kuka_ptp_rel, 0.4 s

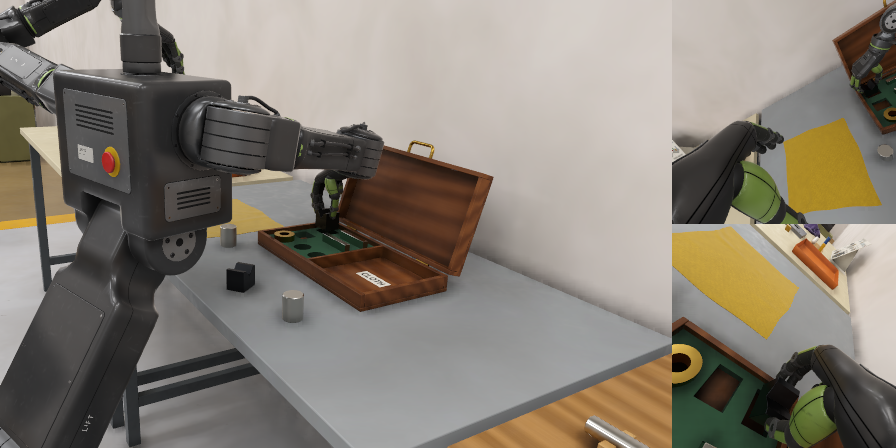R joints 79 -2 -84 42 100 -55 -39, 593 101 78, 0 -1 -100, 26 97 -1, 43, tips 14 19 124, 24 77 125, 6 78 125, -10 42 56, -22 42 51. L joints 46 111 -5 119 111 -84 25, 311 398 404, 0 0 -100, -100 0 0, 96, tips 15 12 123, 21 -106 124, 4 -106 125, -13 -107 122, -28 -104 102. Torso joints 453. Base. Camera -559 -951 522, 72 63 -29, 67 -74 4

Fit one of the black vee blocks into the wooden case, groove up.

R: PTP_REL {A1 -0.16, A2 -0.28, A3 0.07, A4 -0.54, A5 0.02, A6 0.03, A7 -0.35}
R: GRIP(28.6)
L: PTP_REL {A1 0.02, A2 -0.04, A3 -0.05, A4 -0.06, A5 -0.03, A6 -0.01, A7 -0.05}
